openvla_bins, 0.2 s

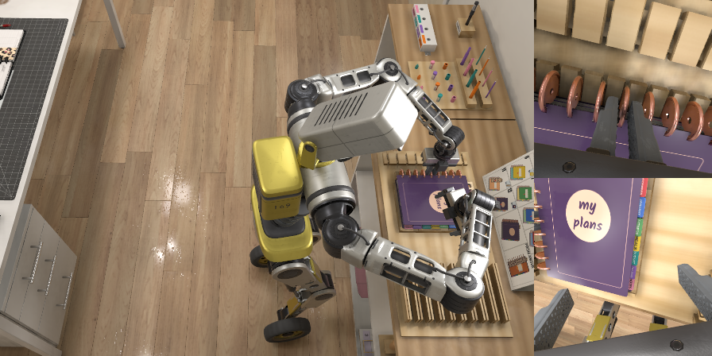R 552 112 1501, -6 22 97, 31 93 -19, 110. L 575 -21 1713, -2 50 86, 100 1 1, 12. Base. Camera 2310, 1 -51 -86

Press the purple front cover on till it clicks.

114 146 94 103 117 89 255 128 126 121 128 128 128 28 128 128 128
